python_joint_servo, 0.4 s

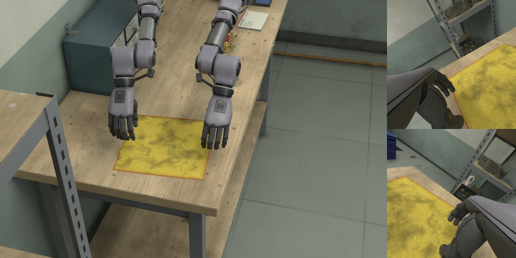R joints 25 -13 51 -11 -38 9, 609 -121 55, 1 12 -99, 100 2 1, 50, tips 15 14 124, 23 79 126, 5 79 125, -14 80 122, -35 80 109. L joints 24 -13 51 -11 -38 9, 609 118 54, 1 -12 -99, -100 2 -1, 50, tips 15 -14 124, 23 -79 126, 5 -79 125, -14 -80 122, -35 -80 109. Torso joints 722. Base. Camera 1866 317 1136, -76 -15 -63, -18 98 -2
right.servo_j([0.430, -0.224, 0.881, -0.183, -0.664, 0.151])
right.gripper.move(0.050)
right.move_thumb(0.015, 0.014, 0.124)
right.move_index(0.023, 0.079, 0.126)
right.move_middle(0.005, 0.079, 0.125)
right.move_ring(-0.014, 0.080, 0.122)
right.move_little(-0.035, 0.080, 0.109)
left.servo_j([0.426, -0.224, 0.883, -0.184, -0.656, 0.155])
left.gripper.move(0.050)
left.move_thumb(0.015, -0.014, 0.124)
left.move_index(0.023, -0.079, 0.126)
left.move_middle(0.005, -0.079, 0.125)
left.move_ring(-0.014, -0.080, 0.122)
left.move_little(-0.035, -0.080, 0.109)
torso.move(0.722)
base.move(0.000, 0.000, 0.000)

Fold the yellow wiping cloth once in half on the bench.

right.servo_j([0.431, -0.226, 0.880, -0.185, -0.662, 0.153])
right.gripper.move(0.049)
right.move_thumb(0.015, 0.015, 0.124)
right.move_middle(0.005, 0.080, 0.125)
right.move_little(-0.035, 0.079, 0.109)
left.servo_j([0.426, -0.223, 0.884, -0.182, -0.657, 0.154])
left.gripper.move(0.049)
left.move_thumb(0.015, -0.015, 0.124)
left.move_index(0.023, -0.080, 0.126)
left.move_ring(-0.014, -0.079, 0.122)
base.move(-0.003, -0.029, 0.009)
